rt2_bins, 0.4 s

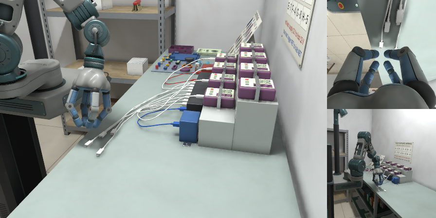R 314 -143 875, -1 -43 -90, 69 -65 30, 25, tips 0 -22 157, 22 0 157, 0 22 157, -23 0 157. Base. Camera 743 -795 1276, -26 86 -44, 96 28 -1

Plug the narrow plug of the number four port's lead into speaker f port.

0 128 127 125 129 130 126 215 128 128 128 128 128 128 128 128 128 128 128 128 128 128 128
